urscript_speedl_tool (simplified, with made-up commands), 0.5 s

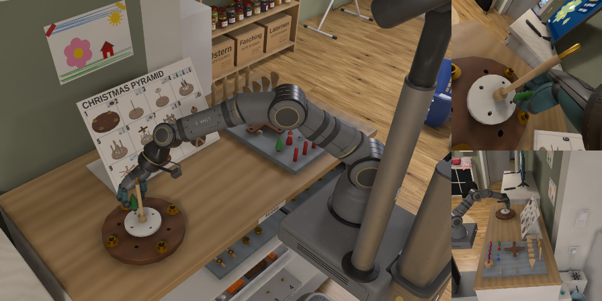R -237 879 857, -7 100 -1, -88 -6 -47, 14, tips 12 26 104, 20 52 105, 4 52 105. Base. Camera 971, 1 63 78, 100 -1 0

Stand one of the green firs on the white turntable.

speedl(in_tool([0.001, -0.002, 0.022, 0.00, -0.01, 0.00]), a=5)
rq_move(255)
set_thumb([0.000, 0.000, 0.000])
set_index([0.000, 0.000, 0.000])
set_middle([0.000, 0.000, 0.000])
set_base([0.000, 0.000, 0.000])
